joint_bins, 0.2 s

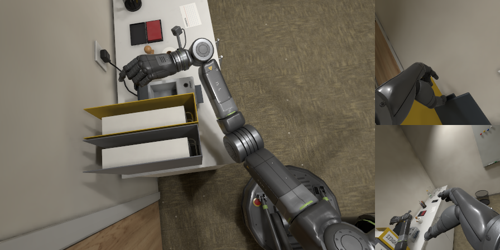R joints 78 54 -17 137 73 -67 103, 411 -109 442, 21 93 -32, 96 -14 23, 96, tips 15 -12 123, 21 106 124, 4 106 125, -13 107 122, -28 104 102. L joints 70 21 5 52 -88 -86 68, 561 652 244, -25 82 -52, 15 -50 -86, 32, tips 15 -15 124, 15 -79 125, 6 -44 75, -10 -40 66, -21 -39 60. Torso joints 164. Camera 252 487 801, 25 3 -97, -13 -99 -6

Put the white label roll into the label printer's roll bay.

128 128 128 128 128 128 128 255 128 128 128 128 128 128 128 128 128 128 128 128 128 128 128 123 125 127 142 130 131 114 85 128 128 128 128 128 128 128 128 128 128 128 128 128 128 128 128
